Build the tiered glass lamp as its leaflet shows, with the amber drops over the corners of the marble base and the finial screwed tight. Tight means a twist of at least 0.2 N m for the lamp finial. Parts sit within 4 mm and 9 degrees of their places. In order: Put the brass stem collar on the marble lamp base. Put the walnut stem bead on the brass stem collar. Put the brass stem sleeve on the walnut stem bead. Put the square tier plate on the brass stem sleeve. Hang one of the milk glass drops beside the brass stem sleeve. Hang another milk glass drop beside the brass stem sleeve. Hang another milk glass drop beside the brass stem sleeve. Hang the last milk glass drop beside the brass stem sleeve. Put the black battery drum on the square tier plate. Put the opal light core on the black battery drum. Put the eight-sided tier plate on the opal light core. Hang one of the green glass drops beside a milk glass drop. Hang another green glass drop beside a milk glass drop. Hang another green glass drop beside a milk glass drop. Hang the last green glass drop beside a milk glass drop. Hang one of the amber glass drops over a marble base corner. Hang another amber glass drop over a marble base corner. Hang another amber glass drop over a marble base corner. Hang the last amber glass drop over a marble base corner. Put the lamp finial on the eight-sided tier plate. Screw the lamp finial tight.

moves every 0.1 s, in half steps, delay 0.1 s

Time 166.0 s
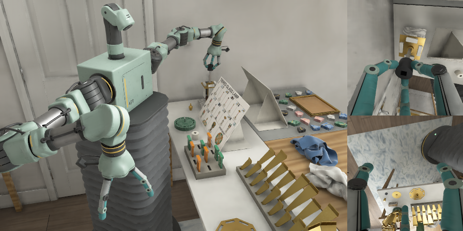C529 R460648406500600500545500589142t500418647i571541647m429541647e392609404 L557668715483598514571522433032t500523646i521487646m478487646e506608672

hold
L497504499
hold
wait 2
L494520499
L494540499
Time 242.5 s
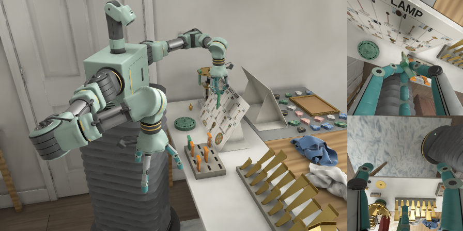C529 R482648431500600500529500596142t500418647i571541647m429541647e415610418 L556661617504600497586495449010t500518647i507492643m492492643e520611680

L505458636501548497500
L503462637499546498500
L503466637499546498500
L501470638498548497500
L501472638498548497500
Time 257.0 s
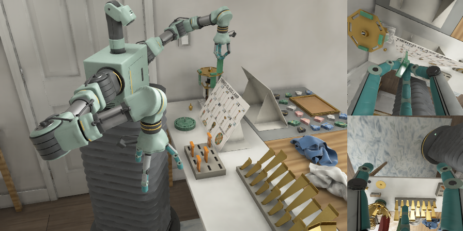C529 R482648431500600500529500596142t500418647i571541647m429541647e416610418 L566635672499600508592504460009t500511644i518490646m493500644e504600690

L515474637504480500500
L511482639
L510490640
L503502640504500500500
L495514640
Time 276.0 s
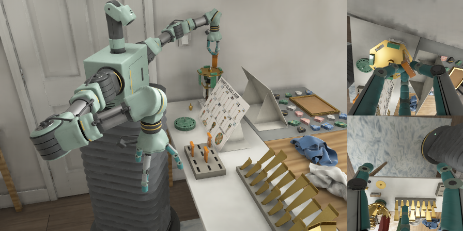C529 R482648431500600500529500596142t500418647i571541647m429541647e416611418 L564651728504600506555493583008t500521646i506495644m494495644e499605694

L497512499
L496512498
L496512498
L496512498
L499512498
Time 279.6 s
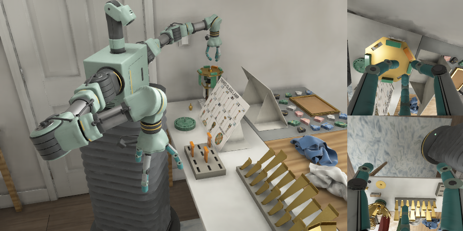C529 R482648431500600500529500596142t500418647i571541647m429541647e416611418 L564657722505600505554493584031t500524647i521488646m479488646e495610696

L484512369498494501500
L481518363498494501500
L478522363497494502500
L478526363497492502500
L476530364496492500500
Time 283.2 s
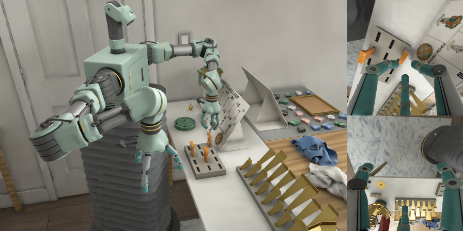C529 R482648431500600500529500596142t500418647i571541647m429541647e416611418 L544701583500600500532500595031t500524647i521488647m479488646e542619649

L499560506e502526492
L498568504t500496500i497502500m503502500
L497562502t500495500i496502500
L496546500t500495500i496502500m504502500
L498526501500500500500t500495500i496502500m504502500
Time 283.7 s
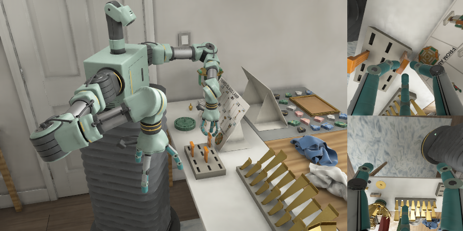C529 R482648431500600500529500596142t500418647i571541647m429541647e416611418 L544713583500600500532500595024t500519647i518490647m482490646e542626647

Lt500495500i496503500m504502500
Lt500501500i500500499m504502500
Li500500499m504502500
Lm504502500
Lm505503500
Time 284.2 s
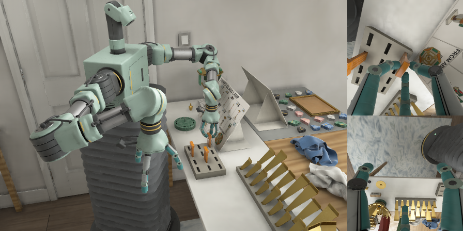C529 R482648431500600500529500596142t500418647i571541647m429541647e416611418 L544715583500600500532500595021t500519647i518490647m486492647e542626647

Lt500496499i496502499m504502498
Lt500492497i491505496m508504495
Lt500488495i486508493m512506492
L498498501i486508493
L498478501i485508493
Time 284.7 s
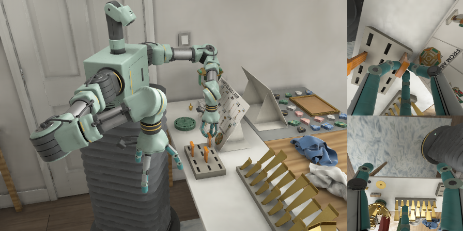C529 R482648431500600500529500596142t500418647i571541647m429541647e416611418 L544715583500600500532500595011t500512645i517490646m491498643e542626647

L498452501i485509492m509501496
L500416500i485510492m508500497
L499392503i486510493m508499497
L500390514498496501500e489422528
L497404533499492503500m508498497e480432540
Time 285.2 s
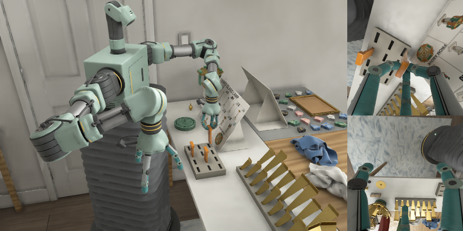C529 R482648431500600500529500596142t500418647i571541647m429541647e416611418 L544698584500600500531500595010t500512644i517490646m492499643e542616650

L498418565499482503500e462442568
L497426594499476503500
L498430617499470503500i486511492m509497497
L497432624498468504500
L497436627499466506500
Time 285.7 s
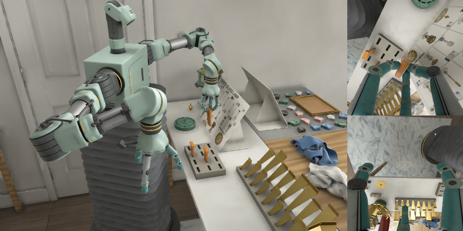C529 R482648431500600500529500596142t500418647i571541647m429541647e416611418 L544681603498600499514502599010t500512644i517490647m492498643e529607670

L497438627500466504500
L497442627500468504500m508497498
L495444628499468503500i485508492m508502495
L495444628498468504500
L493444629499468503500
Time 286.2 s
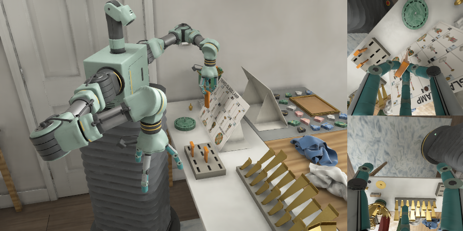C529 R482648431500600500529500596142t500418647i571541647m429541647e416611418 L543668630496600496490503599010t500511644i517490647m492499643e506608690

L491442628499468503500
L488440628499468503500i486509493m508500497
L484436626499468503500
L485434623499468503500
L490438624499468503500e456524513
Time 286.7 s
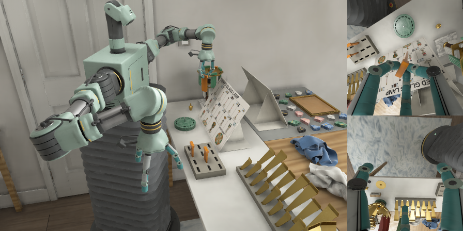C529 R482648431500600500529500596142t500418647i571541647m429541647e416611418 L541654660495600493465505593010t500511644i517490647m492499643e487615699

L497446627499470503500
L507460632499478503500i486510492m509499496
L517472633
Re504498502 L525490635e502474499
L532504631e514472496
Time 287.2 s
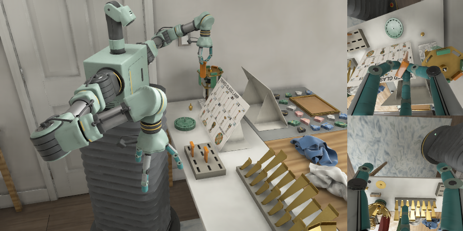C529 R482648431500600500529500596142t500418647i571541647m429541647e416611418 L543647685495599490454507588010t500511644i517490647m492499643e482616701

L532514612e522476493
L529516588e528486492
L518514552e522492493
L509508525t500494497i486510492m509498497e514496496
Le508498497
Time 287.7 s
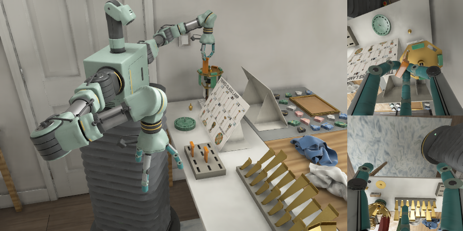C529 R482648432500600500528500596142t500418647i571541647m429541647e416611418 L548649703495599491454506588010t500511644i517490647m492499643e485613700

hold
hold
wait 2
L498502497
L497502495
hold
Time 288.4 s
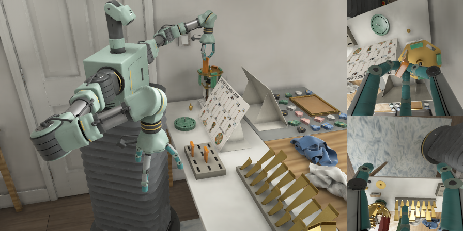C529 R482648431500600500529500596142t500418647i571541647m429541647e416611418 L548649703495599491454505588010t500511644i517490647m492499643e485613700

L497500495
hold
hold
hold
L496504498
L495506496500504500500i486511492m509497496
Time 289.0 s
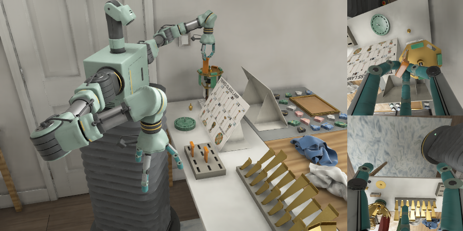C529 R482648431500600500529500596142t500418647i571541647m429541647e416611418 L548649703495599491454505588010t500511644i517490647m492499643e485613700

L495510496
L495512496
L496514498i485508492m508502496
L496514498
L497512499
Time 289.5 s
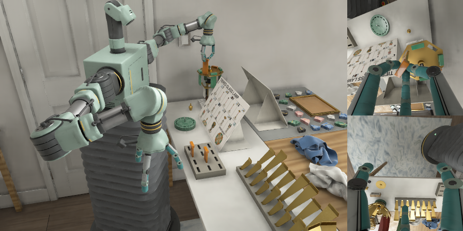C529 R482648431500600500529500596142t500418647i571541647m429541647e416611418 L548651702495599491455505589010t500511644i518490647m492499643e484614700

L497512499
L497512499499500498500
L496514498
hold
hold
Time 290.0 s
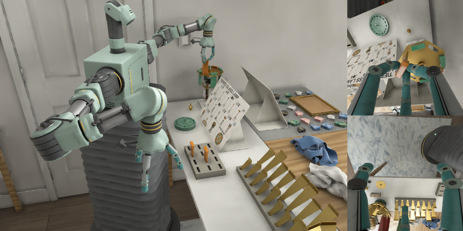C529 R482648431500600500529500596142t500418647i571541647m429541647e416611418 L548654702495599491455506589010t500511644i517490647m492499643e483615700

L499502498
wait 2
Li486510492m509500496
L496510498
L496526498
L496546498
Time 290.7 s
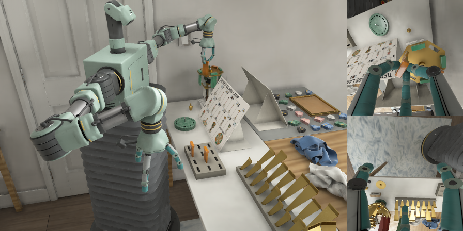C529 R482648431500600500529500596142t500418647i571541647m429541647e416611418 L548657702495599491455506589009t500511644i518490647m492499643e483615701

L496560498
L496568498
L496570498
L497562499500502500500t500497499i493505497m504500498
L497548499t500499500i499500500m500501500
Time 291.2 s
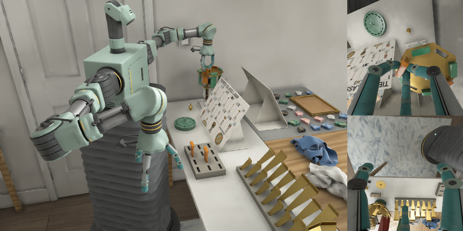C529 R482648431500600500529500596142t500418647i571541647m429541647e416611418 L548669702495599491456506589010t500511644i518490647m492499643e481616701

L497526499t500502500i501499500m499499500
L496508498t500503499i502499499m498498500
L496496498t500504500i503499499m497497500
Lt500508501i504498499m491494501
Lt500508502i503498500m490492503
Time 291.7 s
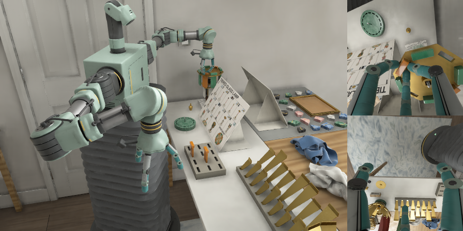C529 R482648431500600500529500596142t500418647i571541647m429541647e416611418 L548672702495599491456506590019t500516644i521488646m488496643e481617701

Lt500507502i500499500m492493503
Li498501500m495495502
Li498501500
L497488499
L496468498
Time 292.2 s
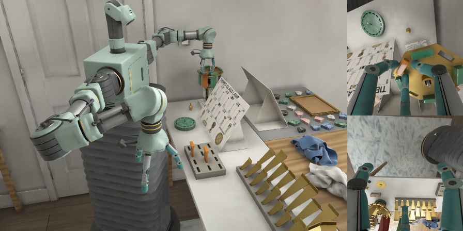C529 R482648431500600500529500596142t500418647i571541647m429541647e416611418 L548672702495599491456506590031t500523646i521488646m480489646e481617701

L497454492
L498454478500504500500
L500462451500510500500
L500472417502514499500
L500482387502518499500
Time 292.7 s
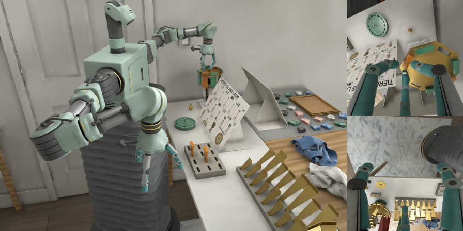C529 R482648431500600500529500596142t500418647i571541647m429541647e416611418 L548663696495599491460506592031t500523646i521488646m480489646e481615701

L498494372503520498500
L493506365502522499500
L491518364502522499500
L487528366502522499500
L485538370501522497500
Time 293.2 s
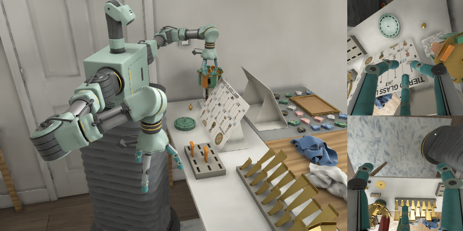C529 R482648431500600500529500596142t500418647i571541647m429541647e416611418 L547664668494600495475503597031t500523646i521488646m480489646e487614699

L486542372501522497500
L484548373499522498500
Re504498502 L489546373499520498500e573488469
L490544372501520497500e582486458
L497538370501520497500e593482449
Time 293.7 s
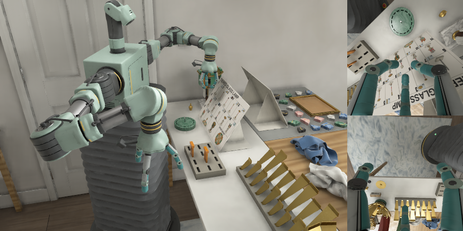C529 R482648431500600500529500596142t500418647i571541647m429541647e416611418 L545673641495600497490503599031t500523646i521488646m480489646e500613694

L498536369501522497500
L498534369501522497500
L496532368501522497500
L496532368501522497500
L494532369501522497500
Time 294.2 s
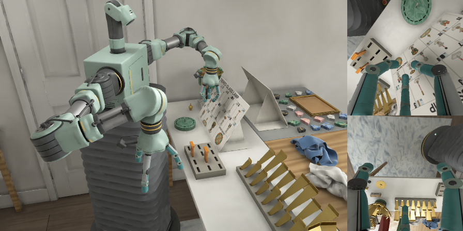C529 R482648431500600500529500596142t500418647i571541647m429541647e416611418 L545680613497600499507501600031t500523646i521488646m480489646e522612678

L493532368501522497500e593510392
L489534370499522498500e586510385
L488536371499522498500
L486538372500520496500
L482542372500520496500
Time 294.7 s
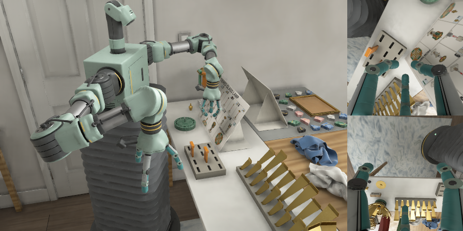C529 R482648431500600500529500596142t500418647i571541647m429541647e416611418 L543688585498600500523500597031t500523646i521488646m480489646e540615653

L478546374500518496500
L475546377499514498500
L472548380e529532373
L473546392
L475542412
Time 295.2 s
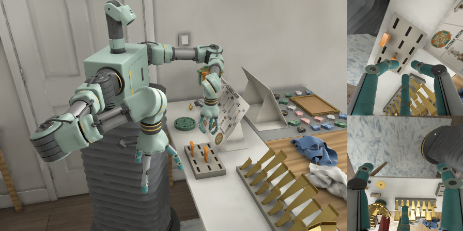C529 R482648431500600500529500596142t500418647i571541647m429541647e416611418 L539697558500600501531499595031t500523646i521488646m480489646e548623625

L481530439
L488518470
hold
hold
hold
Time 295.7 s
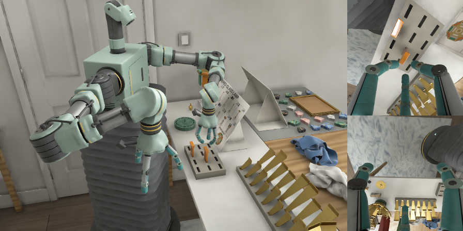C529 R482648431500600500529500596142t500418647i571541647m429541647e416611418 L536701550500600500531500595031t500523646i521488646m480489646e549627617

hold
L498500501
hold
L498500504
L499500506
hold
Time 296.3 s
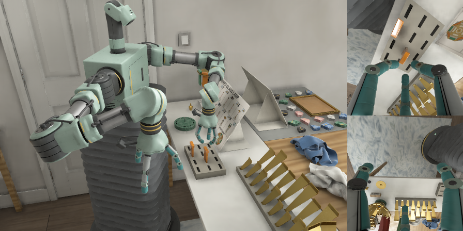C529 R482648431500600500529500596142t500418647i571541647m429541647e416611418 L536701550500600500531500595031t500523646i521488646m480489646e549627617

hold
hold
L499518503
L500538504499502498500
L500560504
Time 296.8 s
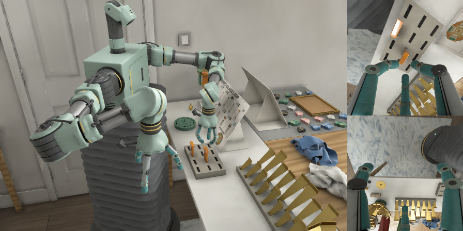C529 R482648431500600500529500596142t500418647i571541647m429541647e416611418 L536703551500600500531500595031t500523646i521488646m480489646e549628618

L499570503t500496500i497502500m503501500
L499562503t500495500i496502500m504501500
L498548501i496502500
L499526503t500495500i496502500m504502500
Lt500495500i496502500
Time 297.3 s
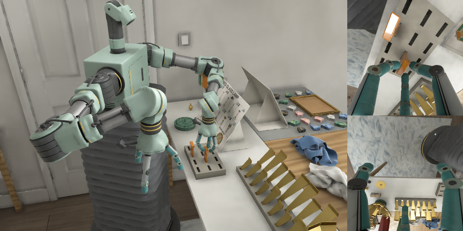C529 R482648431500600500529500596142t500418647i571541647m429541647e416611418 L537715551500600500532500595022t500518646i517490647m483490646e547636617

Lt500501500i501500500m504502500
Lt500502500i501500500m504502500
L498502501m504502500
Lm504503500
Lt500497499i495503498m503502498
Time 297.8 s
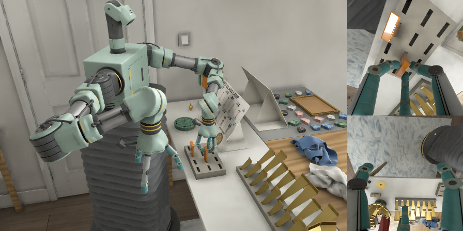C529 R482648431500600500529500596142t500418647i571541647m429541647e416611418 L537715551500600500532500595020t500518647i519490647m487493647e547636617

Lt500493497i490506495m508504495
Lt500489495i485508492m512506492
L499496503i485508492
L499478503
L499452503i485509492m509500496
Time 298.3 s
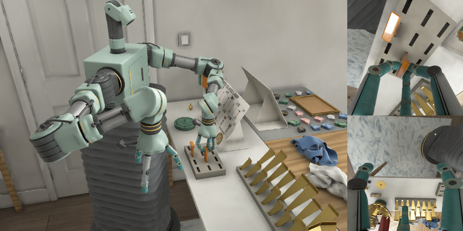C529 R482648431500600500529500596142t500418647i571541647m429541647e416611418 L536714551500600500532500595011t500513644i516490646m491499643e547636617

L499418503i486510493m509499497
L499392503i487510493
L501376506500502500500e512406511
L504376514501506502500i485510492m508498497
L510382539501510502500i485510492
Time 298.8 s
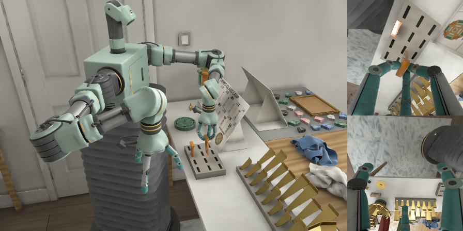C529 R482648431500600500529500596142t500418647i571541647m429541647e416611418 L537692551500600500533500594011t500512644i517491646m492499643e549620619

L518392562499514503500i486510492m508497497
L523404589499518503500
L524418606499520503500
L522430618499520503500
L517440626500518504500
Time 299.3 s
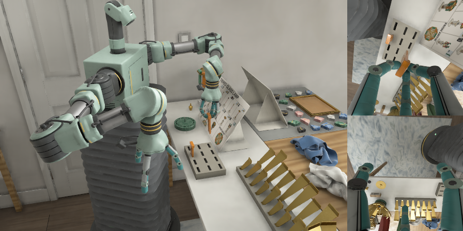C529 R482648431500600500529500596142t500418647i571541647m429541647e416611418 L542672569499600499545501589011t500512644i517491646m492498643e545606639

L512448629502518503500m508496498
L507454632502518503500
L501458634501520502500
L498462636501520502500i485508493m508502496
L493466636501520502500
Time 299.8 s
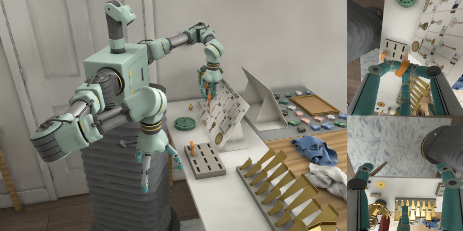C529 R482648431500600500529500596142t500418647i571541647m429541647e416611418 L543661600497600500558502581010t500512644i517490647m492498643e531600666

L489470637502520503500e407490600
L486472636502520503500
L483472635502520503500
L480474635501518502500
L476476635502518503500
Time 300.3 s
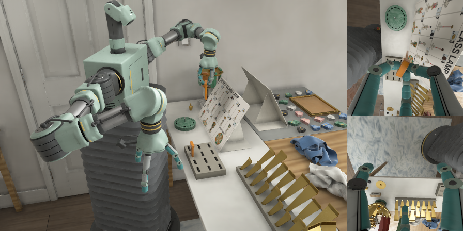C529 R482648431500600500529500596142t500418647i571541647m429541647e416611418 L541655626495600500568503573010t500512644i517490647m492499643e509602687

L474478636504518502500m509500496
L472480636504520502500i486509493
L472482636504520502500m509499496
L471484634504520502500
L470484630502518503500i486509492
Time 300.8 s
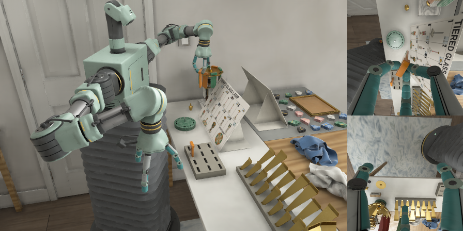C529 R482648431500600500529500596142t500418647i571541647m429541647e416611418 L535651656493600502578504563010t500512644i517490647m492499643e489614699

L470486625502518503500
L470486625504518502500
Re504500500 L471488627504518502500e428484517
Re504502500 L473488630506518501500e429464514
Re504504500 L475490634504518502500e435454510
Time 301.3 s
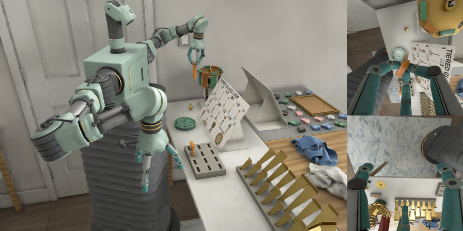C529 R482648431500600500529500596142t500418647i571541647m429541647e416611418 L529648683492600503585506552010t500512644i517491647m492499643e473617703

L482492637m508498497e447452505
L487494638503508501500i486509492e463452502
Re501492502 L503498633e486452497
L516502624e514454496
L541506604e544460491
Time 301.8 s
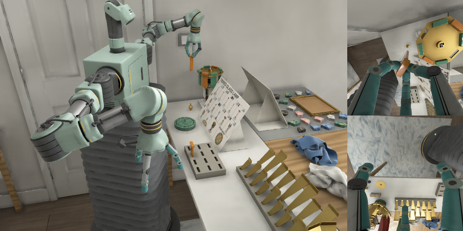C529 R482648431500600500529500596142t500418647i571541647m429541647e416611418 L528646712491600504588506546010t500512644i518491647m492499643e466607703

L561510580e573474488
L575514548i485510492e585492485
L578514522e588508483
L558512506e567514486
L531508500
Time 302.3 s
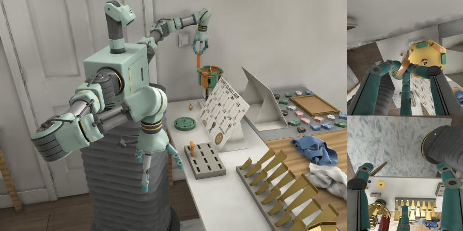C529 R482648431500600500529500596142t500418647i571541647m429541647e416611418 L542649723491599505588506546010t500512644i518491647m492499643e482605700

hold
hold
hold
L496502498
hold
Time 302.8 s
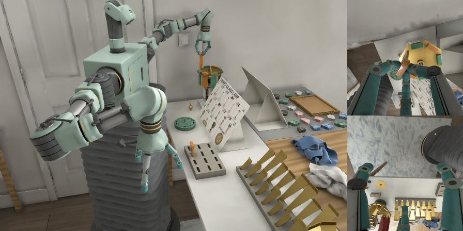C529 R482648431500600500529500596142t500418647i571541647m429541647e416611418 L544649724491600505588505547010t500512644i518491647m492499643e483606700

L498504497
L494504494502502499500
L491508494503504498500
L490510495
L492514495m508497497
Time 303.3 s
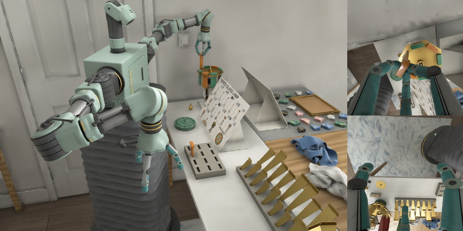C529 R482648431500600500529500596142t500418647i571541647m429541647e416611418 L543650723492599507589504545010t500512644i518491647m492499643e481605700

L495514496
L496516498
L496516498
L496516498
L496514498
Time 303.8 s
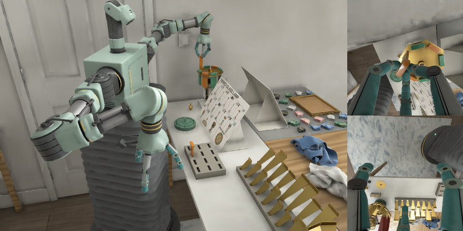C529 R482648431500600500529500596142t500418647i571541647m429541647e416611418 L543653723492599507589504545010t500512644i518491647m492498643e481606701

L496512498
L494508499
hold
hold
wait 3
L495502496
